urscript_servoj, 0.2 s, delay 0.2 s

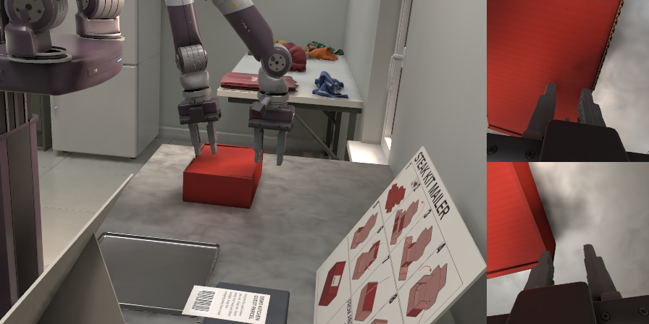R joints -7 61 10 69 1 40 -77, 564 -123 122, 1 1 -100, 99 -11 1, 40. L joints -35 28 53 79 -32 12 -25, 402 -23 96, 20 -1 -98, -98 2 -20, 30. Torso joints 806. Base. Camera 611 -1359 526, -8 94 -32, 99 11 6
servoj([-0.1291, 1.0584, 0.1681, 1.1986, 0.0105, 0.7035, -1.3398]) # right
rq_move(146) # right
servoj([-0.6160, 0.4928, 0.9231, 1.3797, -0.5585, 0.2049, -0.4398]) # left
rq_move(173) # left
set_torso([0.806])
set_base([0.000, 0.000, 0.0000])

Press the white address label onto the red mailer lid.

servoj([-0.0321, 0.9219, 0.2129, 1.3349, 0.0136, 0.6599, -1.0312]) # right
servoj([-0.6131, 0.4286, 0.8477, 1.4844, -0.4863, 0.2344, -0.5165]) # left
set_base([0.000, 0.000, -0.0001])
